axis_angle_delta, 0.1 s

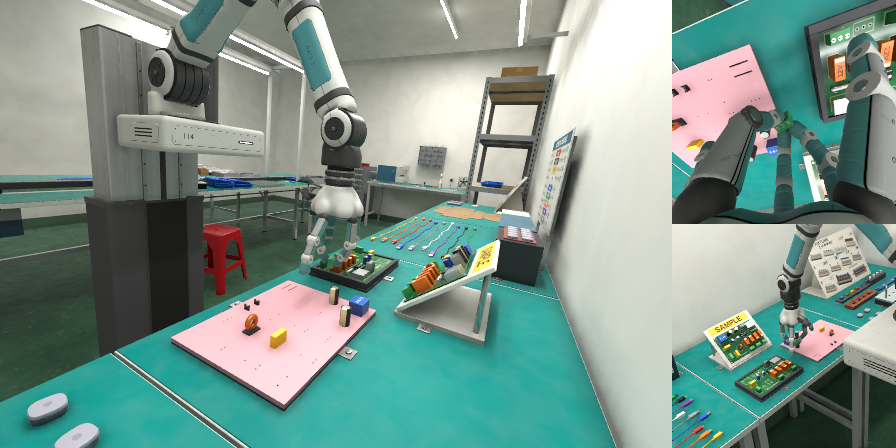R 563 -3 73, 0 0 -100, 95 32 0, 11, tips 0 -13 147, 98 -31 141, 8 11 147, -8 11 147, -97 -31 140. Base. Camera 850 -522 275, -47 86 -22, 86 50 9

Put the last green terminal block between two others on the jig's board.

position: -1.2 2.2 0.0; rotation: 0.01 0.02 1.00 26.0; gripper: 0.0; thumb: 0.0 0.6 -0.3; index: 0.0 0.0 0.0; middle: -0.1 -0.4 -0.2; ring: 0.0 -0.5 -0.2; little: 0.0 0.0 0.0
base: 0.0 0.0 0.0
